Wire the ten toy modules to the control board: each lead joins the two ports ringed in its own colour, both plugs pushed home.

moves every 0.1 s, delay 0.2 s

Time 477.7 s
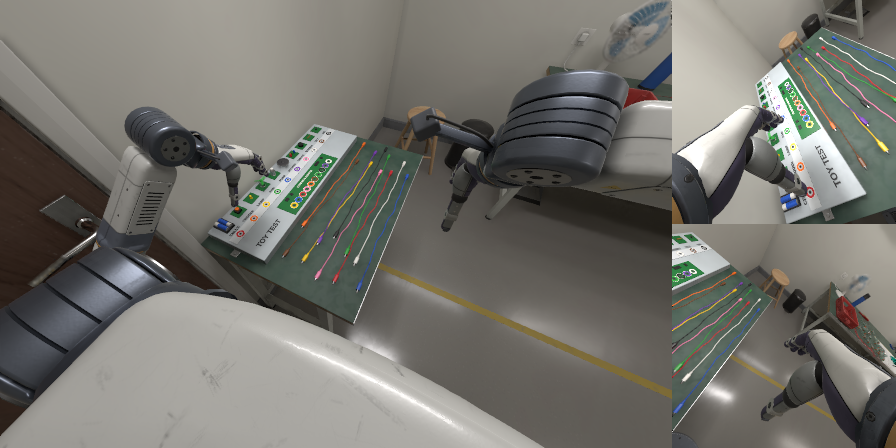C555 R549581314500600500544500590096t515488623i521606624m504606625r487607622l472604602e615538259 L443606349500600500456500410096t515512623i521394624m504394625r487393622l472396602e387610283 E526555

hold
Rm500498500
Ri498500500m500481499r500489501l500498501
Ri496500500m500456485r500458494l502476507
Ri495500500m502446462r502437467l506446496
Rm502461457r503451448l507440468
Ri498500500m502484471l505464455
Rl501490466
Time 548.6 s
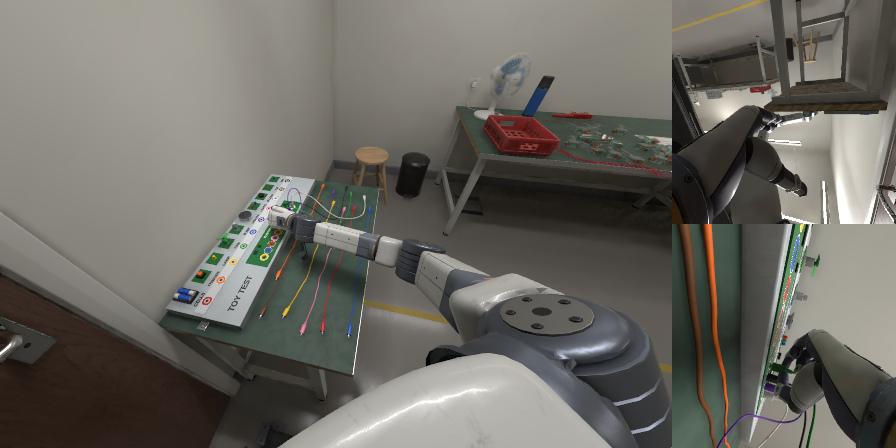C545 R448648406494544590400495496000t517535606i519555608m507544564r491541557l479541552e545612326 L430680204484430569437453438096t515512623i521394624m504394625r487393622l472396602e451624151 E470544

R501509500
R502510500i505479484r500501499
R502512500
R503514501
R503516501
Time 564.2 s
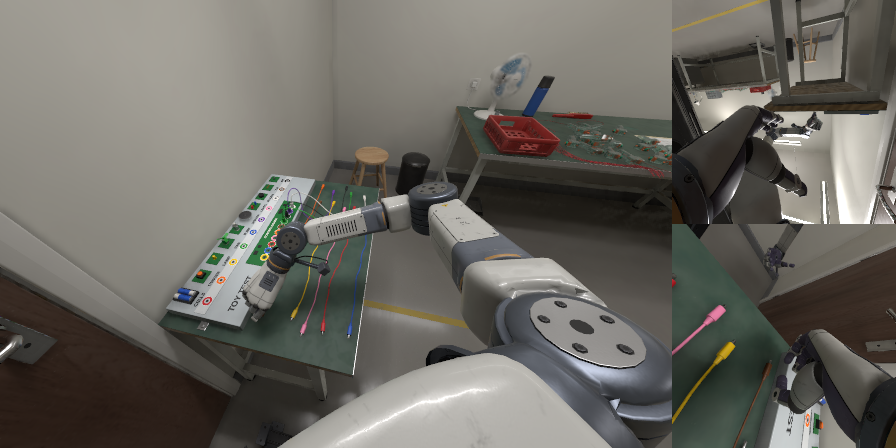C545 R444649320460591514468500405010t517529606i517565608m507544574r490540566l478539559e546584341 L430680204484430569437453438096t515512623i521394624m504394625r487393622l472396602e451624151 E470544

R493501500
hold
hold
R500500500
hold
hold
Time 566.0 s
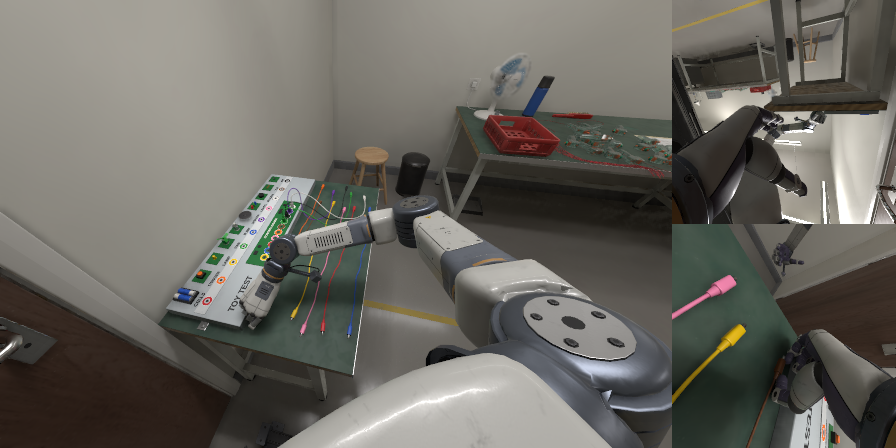C545 R443661319459590512472500404010t517529606i517565608m507544574r490540566l478539559e545592339 L430680204484430569437453438096t515512623i521394624m504394625r487393622l472396602e451625151 E470544

R514489498497509498500
R506479505494519496500
R501478509490530493500e512480506
R501484510486538491500e510479506
R502489510485542491500
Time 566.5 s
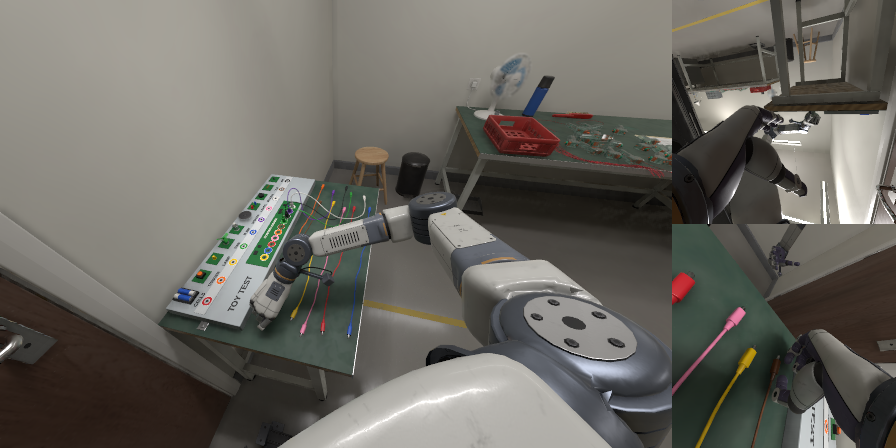C545 R450657318464592513457496410010t517529606i517565608m507544574r490540566l478539559e552587340 L430680204484430569437453438096t515512623i521394624m504394625r487393622l472396602e451625151 E470544

R502491510485541492500
R503492510486541491500e511497499
R503493510486541491500e511507496
R503494509486541491500
R503495509487538492500
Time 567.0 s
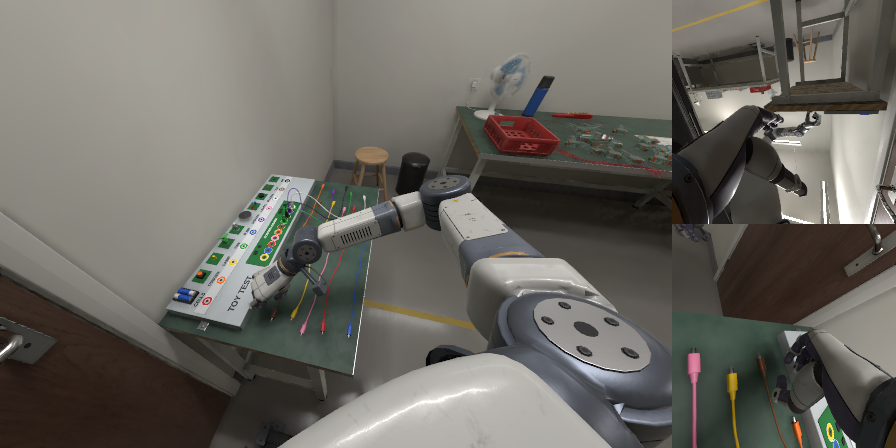C545 R452652323486599507409491459010t517529606i517565608m507544574r490540566l478539559e557582340 L430680204484430569437453438096t515512623i521394624m504394625r487393622l472396602e451625151 E470544

R502496508489532493500
R502498507492525495500
R501500504495516497500
R501501502
R500501501499502499500
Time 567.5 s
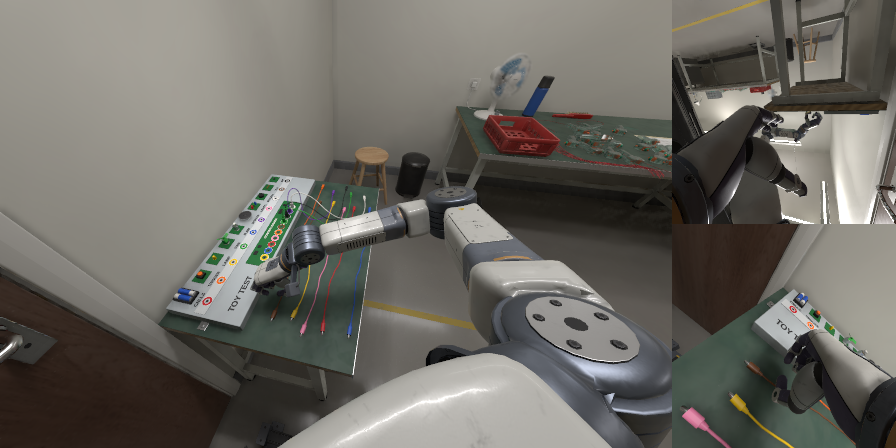C545 R454650326498600493401499512010t517529606i517565608m507544574r490540566l478539559e559587339 L430680204484430569437453438096t515512623i521394624m504394625r487393622l472396602e451625151 E470544

hold
hold
hold
hold
R500505497497501501500
R500509493492502502500
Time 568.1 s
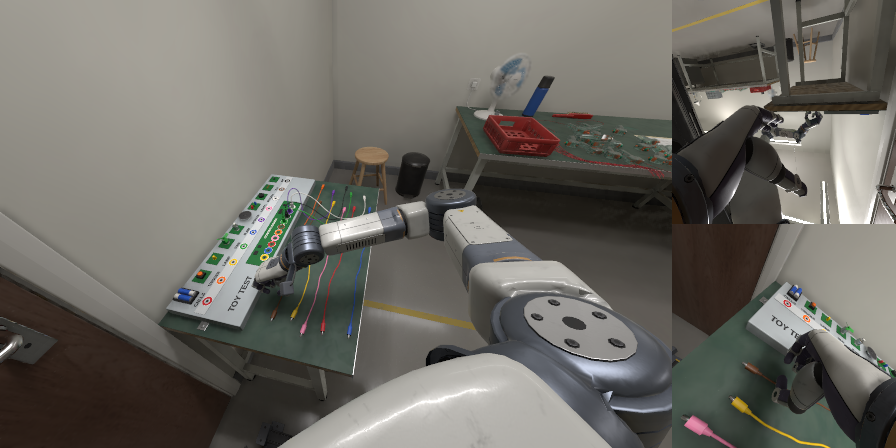C545 R454650327499600491401500516010t517529606i517565608m507544574r490540566l478539559e559587339 L430680204484430569437453438096t515512623i521394624m504394625r487393622l472396602e451625151 E470544

R500515485482504504500
R499519480475506505500
R500525481477506504500
R500526487485504503500
R500520493493502502500
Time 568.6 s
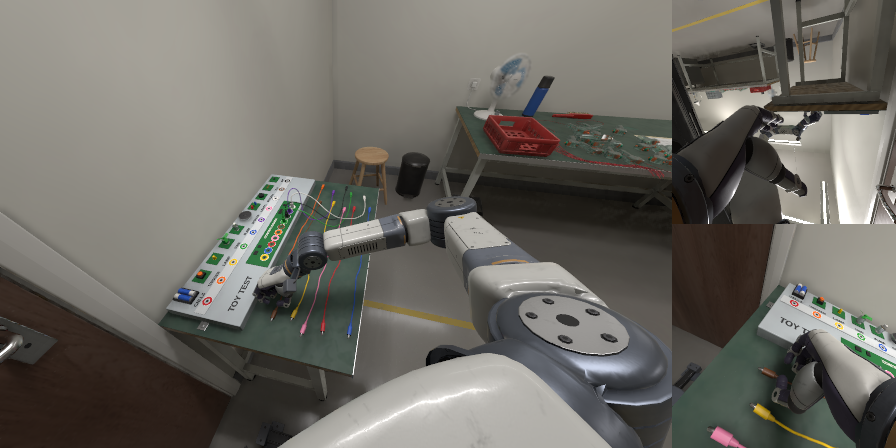C545 R453658319491593465403500523010t517529606i517565608m507544574r490540566l478539559e561593336 L430680204484430569437453438096t515512623i521394624m504394625r487393622l472396602e451625151 E470544

R499511498
R500504500
R500502500500500500500
hold
hold
Rt500505500i501495500
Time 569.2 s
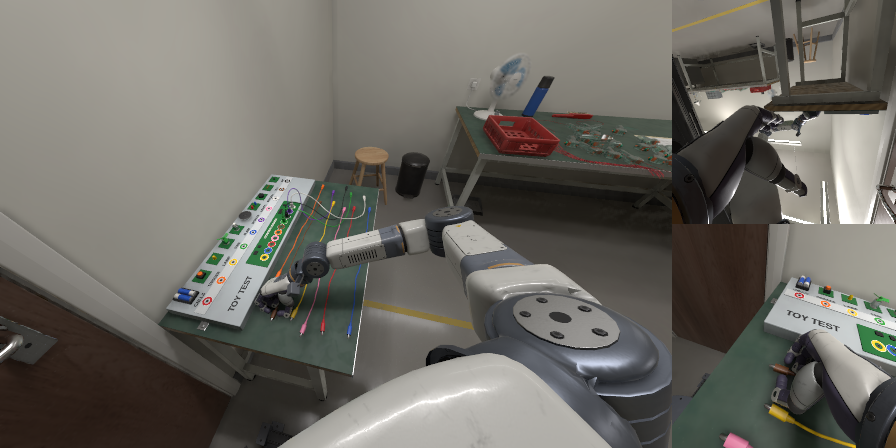C545 R453663317489591459403499525010t518529606i518565608m507544574r490540566l478539559e561596335 L430680204484430569437453438096t515512623i521394624m504394625r487393622l472396602e451625152 E470544

hold
hold
Ri500495500
hold
Rt499502500i500495500
Rt499499500i500499500
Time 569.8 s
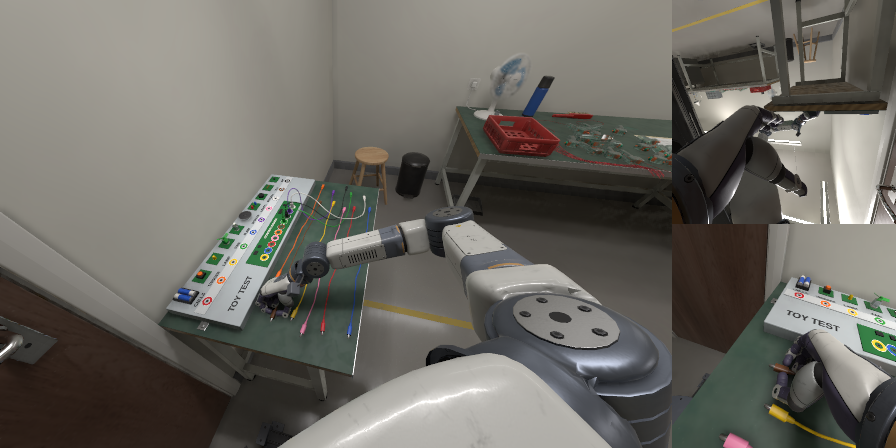C545 R453663317489591459403499525002t518534606i518558608m507544574r490540566l478539559e561596335 L430680204484430569437453438096t515512623i521394624m504394625r487393622l472396602e451625152 E470544

Rt500503498i501497498m500500499r500500498l501500499
Rt500507497i501494496m500500497r500500497l501500497
Rt501508496i502493496r500500497
Rt501508497i502492497m500500497r500500497l501500497
R500497500m500500497r500500497
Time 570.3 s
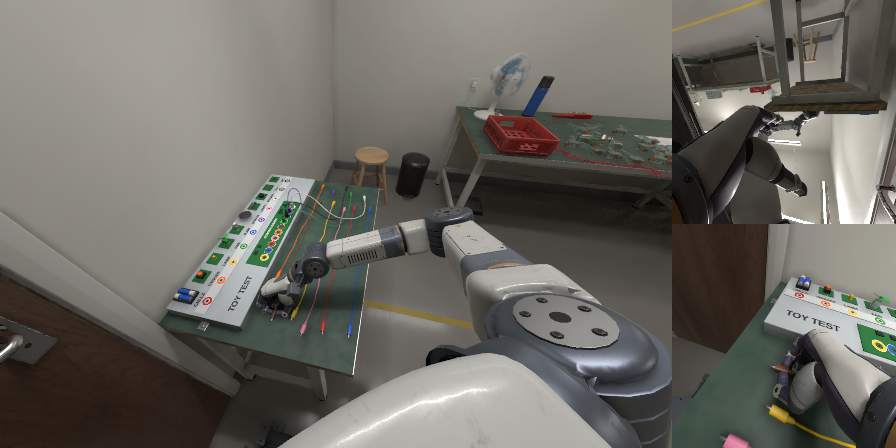C545 R453663317489591459403499525000t518535605i519556607m507544572r490540564l479539557e561596334 L430680204484430569437453438096t515512623i521394624m504394625r487393622l472396602e451625151 E470544

R500491502m500500497r500500497l500500498e500492504
R499475508502499501500t500506497i499494496m500500497r500500497l500500498
R498460517506497502500t500503499i499496498m500500497l500500498
R496450532514492505500i499497498m500500497r500501498l500501498
R496450544523487507500m500500497
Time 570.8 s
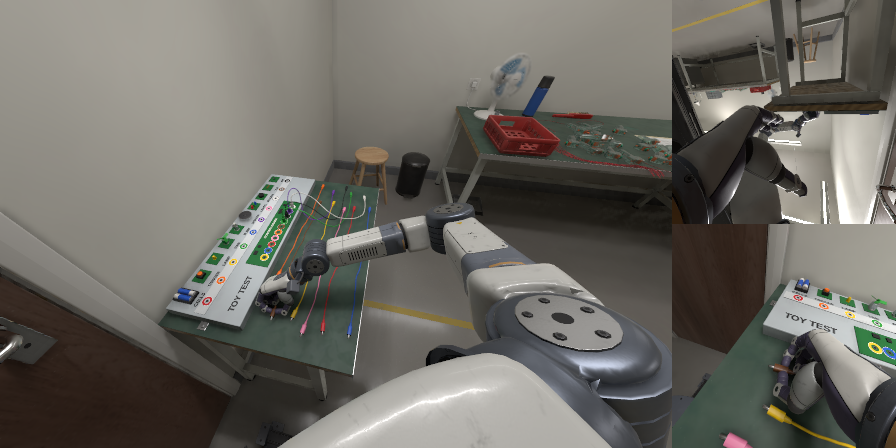C545 R453657319489591460403498524000t518535606i519556608m507544567r490540559l479539554e562591336 L430680204484430569437453438096t515512623i521394624m504394625r487393622l472396602e451624151 E470544

R494455554530482510500m500501498l500501499
R494464559534480511500r499501499l500501499
R493472564537479512500t500504498i501496498e501485504
R494480566538479512500t500505498i501495498r500501499l500501499
R494487565537479512500t501506497i501494497r500501499
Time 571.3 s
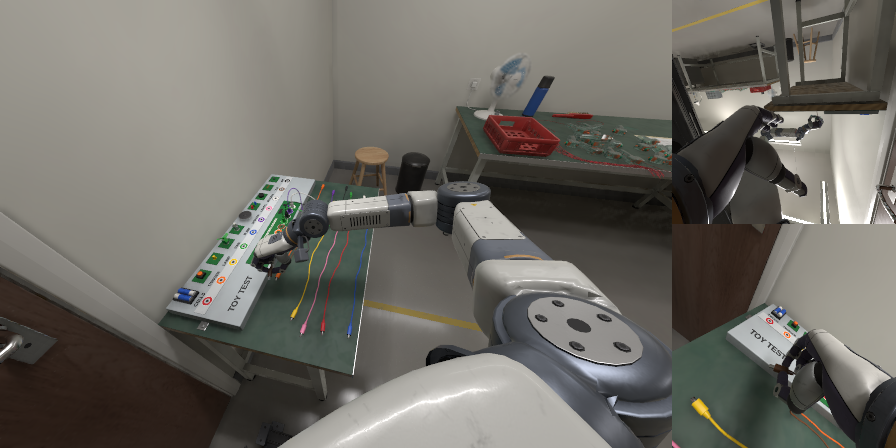C545 R450636344480598499402480494001t518535606i519556608m507545563r490541557l478541552e564580340 L430680204484430569437453438096t515512623i521394624m504394625r487393622l472396602e451625151 E470544

R494493562535480512500t501507496i501493496m500500499e497522494
R494499559535480512500t501506497i501494497r500501499e491540489
R494505557534481511500t500505498i501495497r500501499e484550484
R495512556533481511500t500506498i501494497e473554481
R496521554531483510500t500507497i501493496e463545482
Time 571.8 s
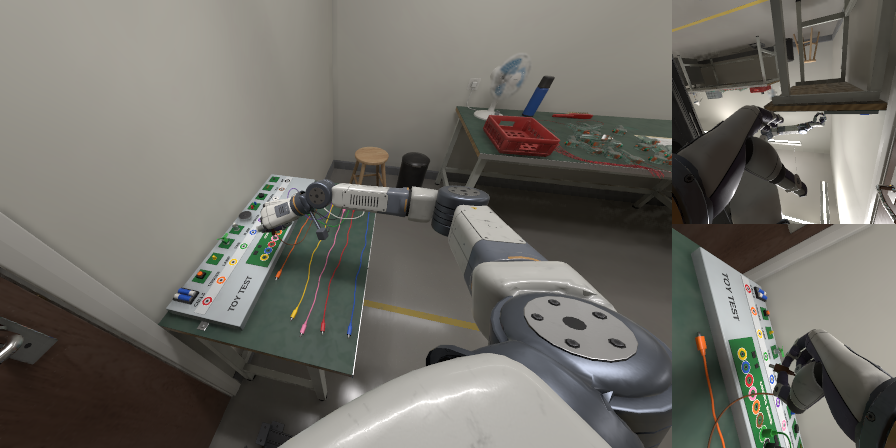C545 R446631376455579542416479450001t518535606i519556608m507545563r490542556l478542551e560592336 L430680204484430569437453438096t515512623i521394624m504394625r487393622l472396602e451625151 E470544

R497528545526486508500t501508496
R497529532517492505500i502492495
R498525517t501510496i502491495
R499516507t500507497i501493497
R500508502501500500500t500504499i500496498
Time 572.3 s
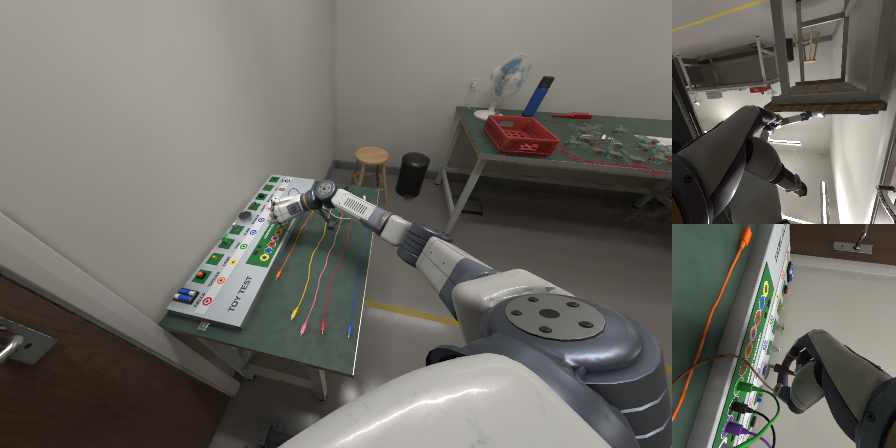C545 R444641397435552556432494427000t518535606i519556608m507545563r490543556l478542551e544606330 L430680203484430570437453438096t515512623i521394624m504394625r487393622l472396602e451625151 E470544

Ri501495498
Rm500500501
Rr500500501
hold
hold
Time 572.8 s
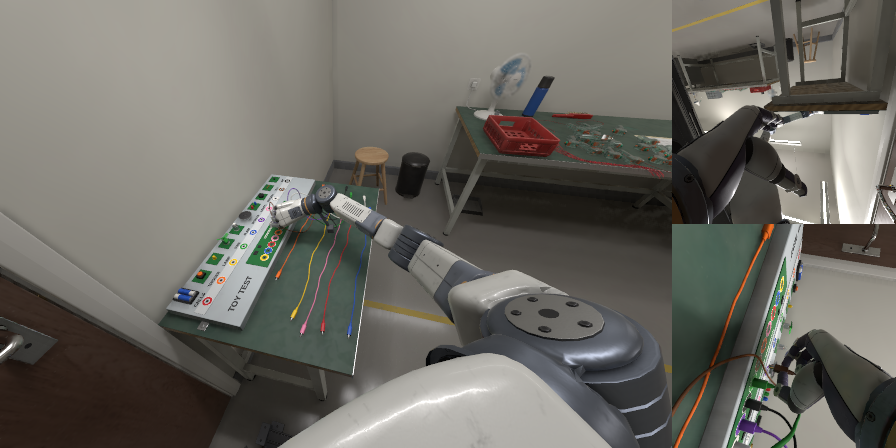C545 R444644398435551556432494427001t518535606i519556608m507545563r490543556l478542551e543607330 L430680204484430569437453438096t515512623i521394624m504394625r487393622l472396602e451625151 E470544

hold
R500506500
R499511501t501507496i501493496l500500501
R499513500t501509495i501491495
R499509500r500500499
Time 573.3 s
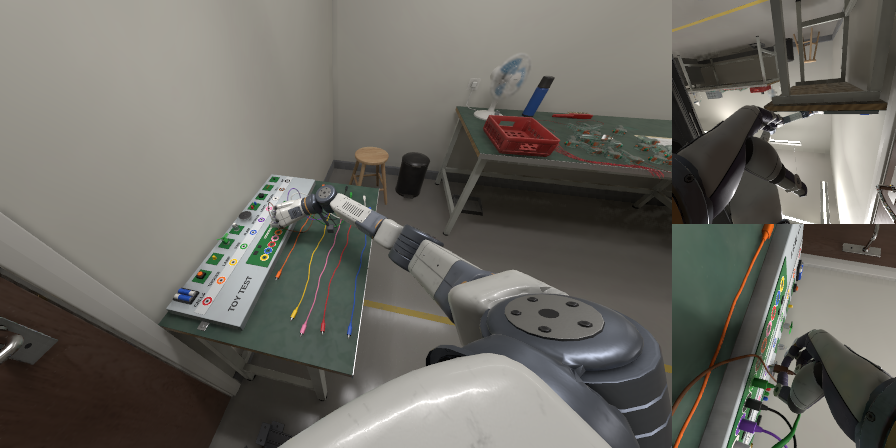C545 R444644398435551557432495427001t518535606i519556608m507545563r490543557l478542551e542607330 L430680204484430569437453438096t515512623i521394624m504394625r487393622l472396602e451625151 E470544

R501506499m500500499l500500499
R502505499
R502505499
R501506499t501511495i502490494
R501506500t502513494i503488493r499501500
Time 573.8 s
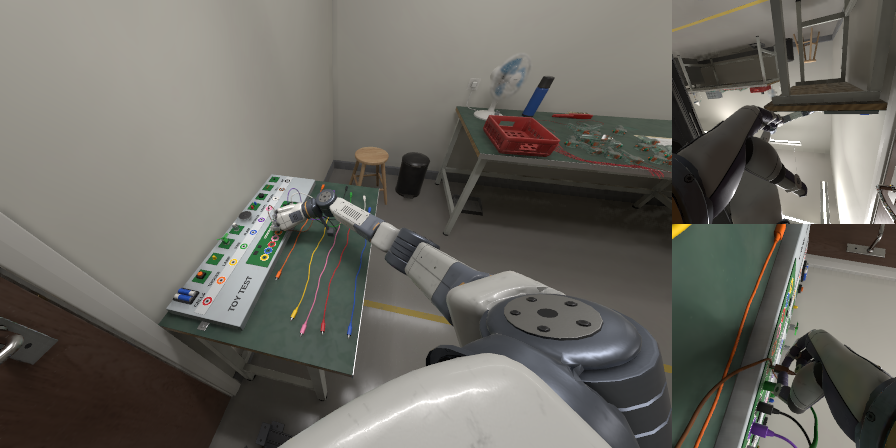C545 R444649398435551557432494427000t517535606i519556608m507545563r490542556l478542551e541609329 L430680204484430569437453438096t515512623i521394624m504394625r487393622l472396602e451625152 E470544

Rt502514492i503486491
Rt503516491i503484490
Rt503518490i504483488
Ri504482488
hold
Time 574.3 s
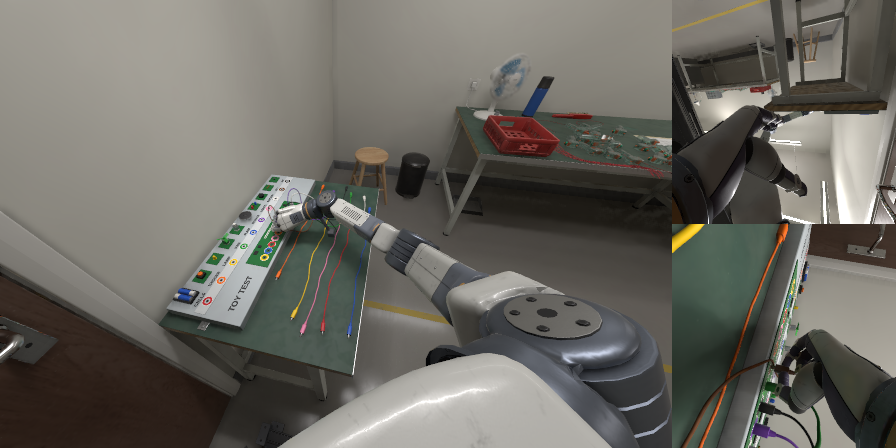C545 R444649398435551557432494427000t517536606i519556608m507545563r489543556l478542551e540609329 L430680204484430569437453438096t515512623i521394624m504394625r487393622l472396602e451625152 E470544

Rt504518490
R501505500t504522486i505479484
R501506500t505523485i506478483
R501508500
R501509500
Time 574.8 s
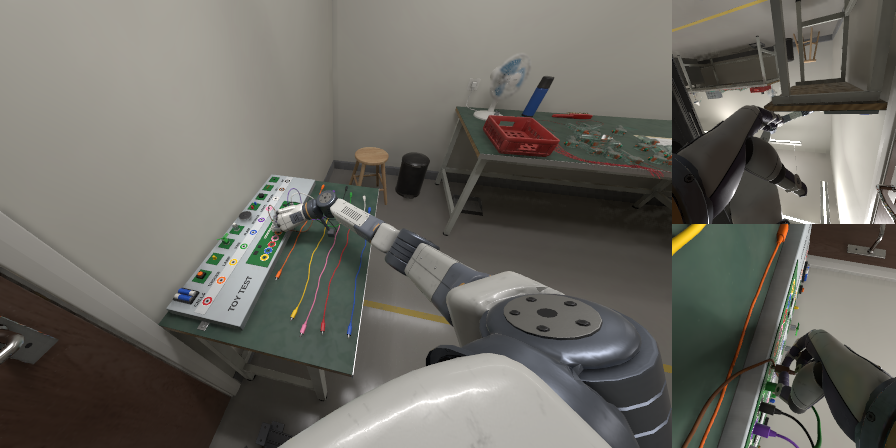C545 R444649398435551557432494427000t516536606i518556608m507545563r489543556l478542551e540609329 L430680204484430569437453438096t515512623i521394624m504394625r487393622l472396602e451625152 E470544

R502511500
R502512500
R502514500
R502515500
R503517500
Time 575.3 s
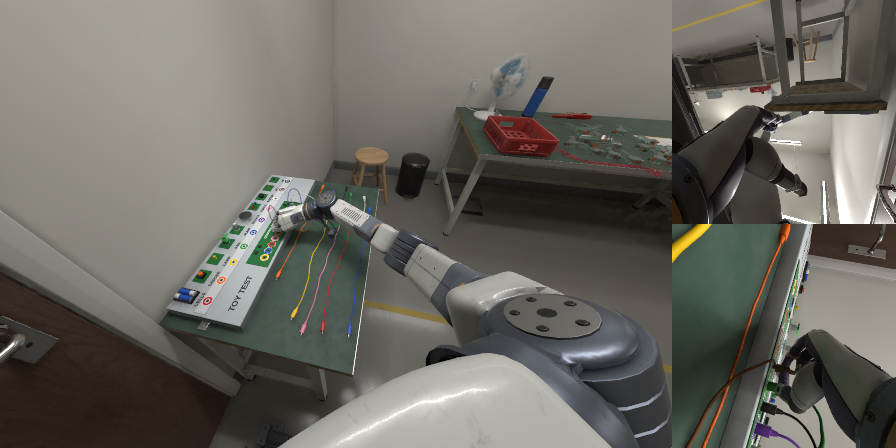C545 R444650399435550557432494427000t516536605i518556608m507545563r489543556l478542551e539609329 L430681204484430569437453438096t515512623i521394624m504394625r487393622l472396602e451625152 E470544

R503518500
R503518500
hold
hold
R501509500
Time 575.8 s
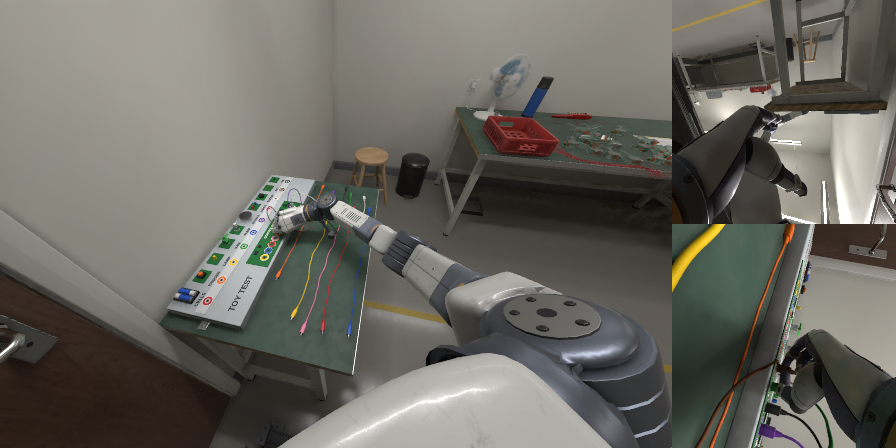C545 R444651399435550557432494427000t515537605i518556608m507545563r489543556l478542551e539610329 L430681204484430569437453438096t515512623i521394624m504394625r487393622l472396602e451625153 E470544

R501504499
R500500499
R500498499500500499500
R500498499
hold
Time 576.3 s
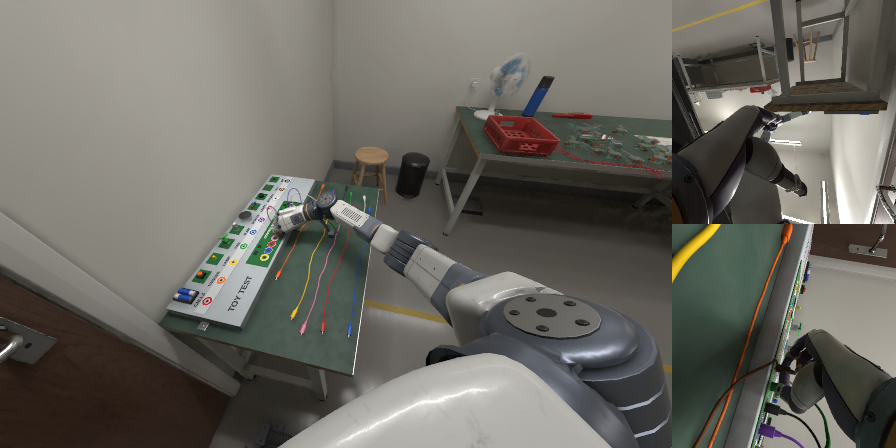C545 R444651398435551556432494427000t516536606i518556608m507545563r489543556l478542551e540609328 L430680204484430569437453438096t515512623i521394624m504394625r487393622l472396602e451625151 E470544

R500499500
Rt504523485
Rt503522486i505479484
Rt502512494i503488493
R500500500t501500500i500499500
Rt500498500i500502500
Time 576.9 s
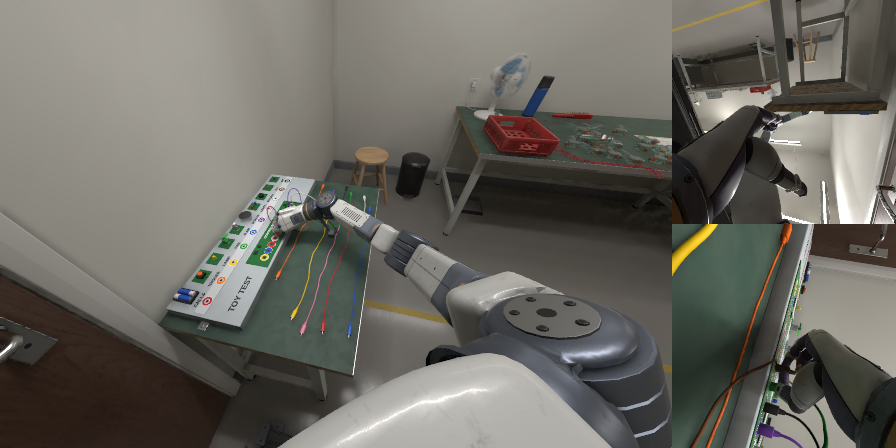C545 R444650398435551556432495427000t517536606i518556609m507545563r489543556l478542551e540609328 L430680203484430570437453438096t515512623i521394624m504394625r487393622l472396602e451625151 E470544

R500501500t500496500i500504500
Rt500493500i499509499m500499503r500499502l500499501
Rt500492500m500499506r500500504l501497503
R500499499t500498500i499504499m500500507r500499504l501498505
R502496498m500500506r501497504e507498502
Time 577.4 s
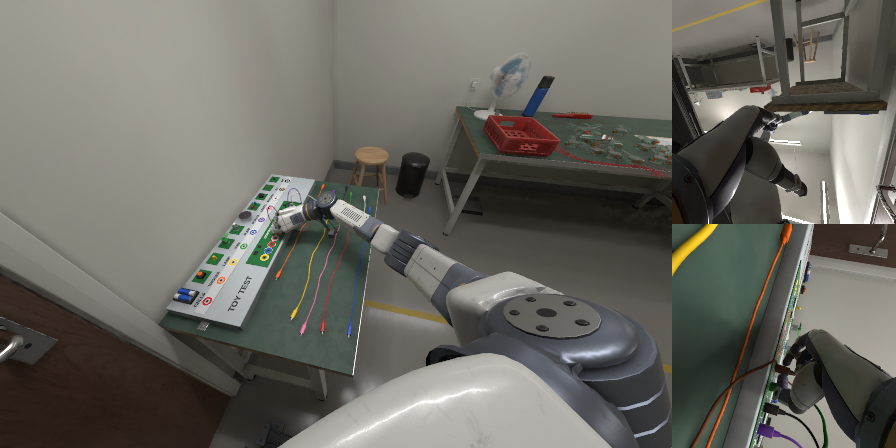C545 R444651398435551557432495427011t517528606i518565608m507544566r490543558l478540552e540609328 L430680203484430569437453438096t515512623i521394624m504394625r487393622l472396602e451625151 E470544

R504487495t501502500m499500505r501498504e517497503
R507473489500499500500m499500504r500499505l500501503e528494504
R508463475499496498500
R507458461499491495500m500500501l500500502
R502463448498485492500i500499500r500500501
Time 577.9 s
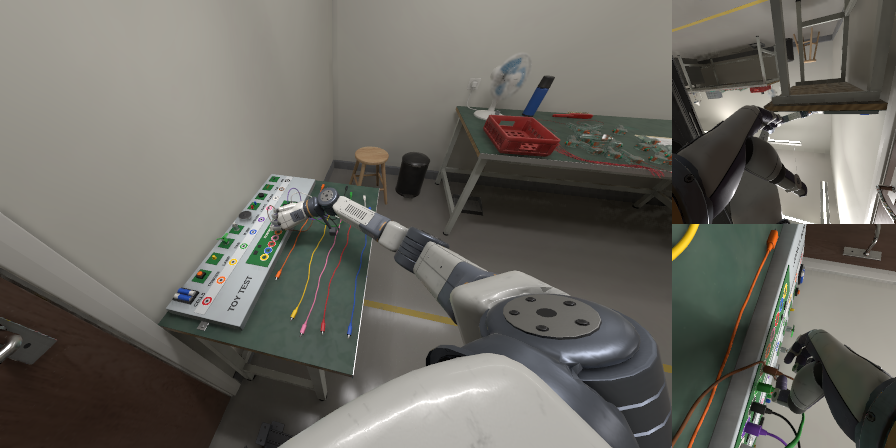C545 R446643395435552556432495427011t517529606i517565608m506543573r490540565l478540557e546608329 L430680203484430569437453438096t515512623i521394624m504394625r487393622l472396602e451624151 E470544

R498474441497481491500l501500501
R496492437496479489500l501500501e505488506
R495508437496479489500e497494504
R495521444496480490500
R495532454497484492500
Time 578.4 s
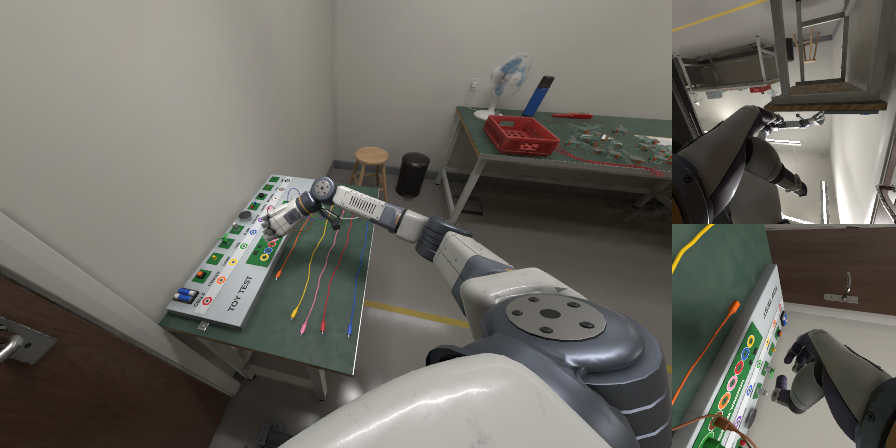C545 R446633365431564534456500410010t518529606i517565608m506543574r490540566l479540559e557601333 L430680204484430569437453438096t515512623i521394624m504394625r487393622l472396602e451625151 E470544

R496534470498490495500
R498531483499495498500
R499522492499498499500
R500513496
R500505499
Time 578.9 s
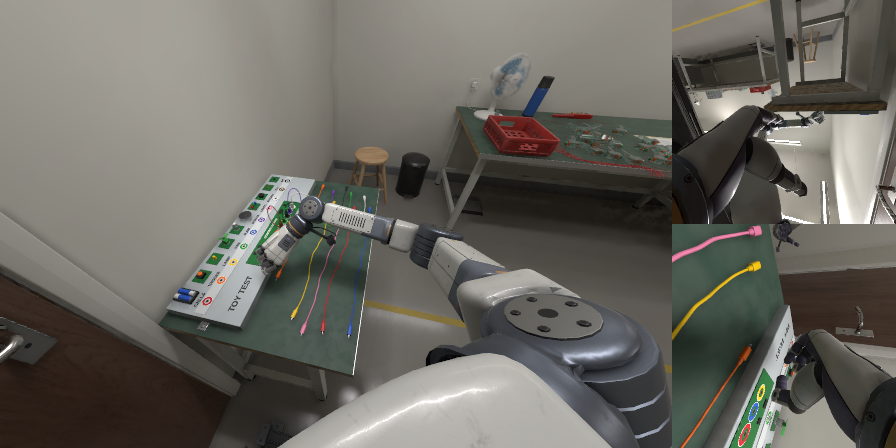C545 R444646351432570521471500404010t518529606i517565608m506543574r490540566l479540559e554605331 L430680204484430569437453438096t515512623i521394624m504394625r487393622l472396602e451625151 E470544

hold
R500501501
hold
hold
hold
R500508500
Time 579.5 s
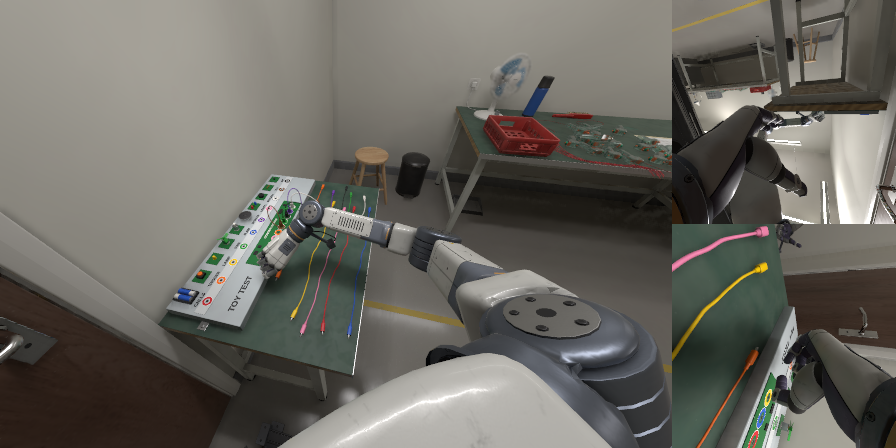C545 R444649350432571520471500404010t518529606i517565608m506543574r490540566l479540559e553606330 L430680204484430569437453438096t515512623i521394624m504394625r487393622l472396602e451625151 E470544

R500517500500499500500
R500527499
R500530500e494509495
R500524500
R501515500
R502505500
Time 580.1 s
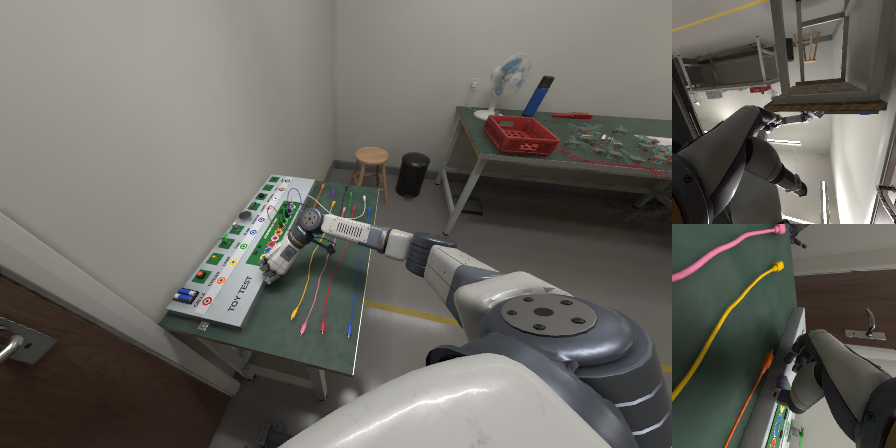C545 R444658350432571519472500404010t518529606i518565607m506543574r490540566l479540559e551610328 L430680204484430569437453438096t515512623i521394624m504394625r487393622l472396602e451625151 E470544

R505502499
R510500498
R515500496
R519499495
R521500494
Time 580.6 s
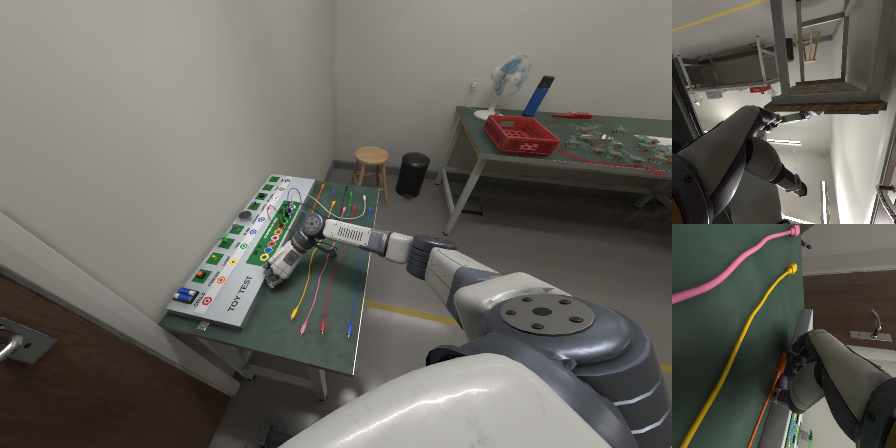C545 R446661350432571520472500404010t518529606i518565608m506543574r490540566l479540559e553610327 L430680204484430569437453438096t515512623i521394624m504394625r487393622l472396602e451624151 E470544

R522500494
R521499495499501500500
R514489498495508498500
R506480503490517495500
R502478507485527491500e514484506
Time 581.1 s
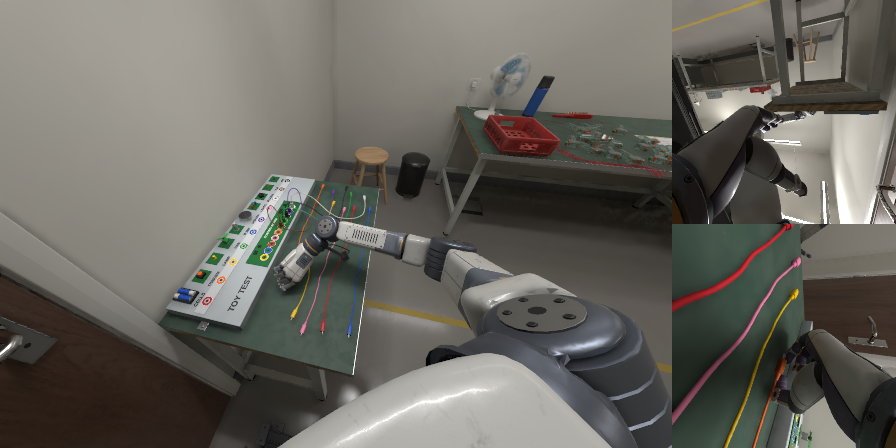C545 R457660347433571520471499404010t518529606i518565608m506543574r490540566l479540559e565609325 L430680204484430569437453438096t515512623i521394624m504394625r487393622l472396602e451624151 E470544

R503484508481534489500e514483507
R504489508479537488500
R505492507478538488500
R505492508478538488500
R505493508477538488500
